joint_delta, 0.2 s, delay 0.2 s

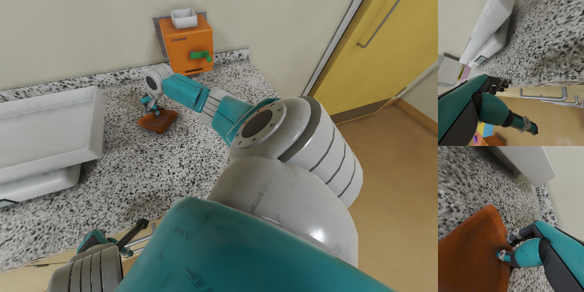R joints 42 41 -20 59 50 -60 -10, 432 -319 25, -5 0 -100, 100 4 -5, 7, tips 9 18 83, 14 35 83, 3 34 84, -9 30 80, -18 31 73. L joints 10 11 -49 133 -16 -104 44, 255 19 41, 0 0 -100, -100 0 0, 63, tips 10 8 81, 14 -69 82, 3 -70 83, -8 -70 80, -19 -69 68. Torso joints 439. Camera 61 -65 417, 24 -49 -84, -90 -44 0

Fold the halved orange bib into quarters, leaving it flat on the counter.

R496523508555503461528493t502522492i499489495m501493496r500499500l501499500
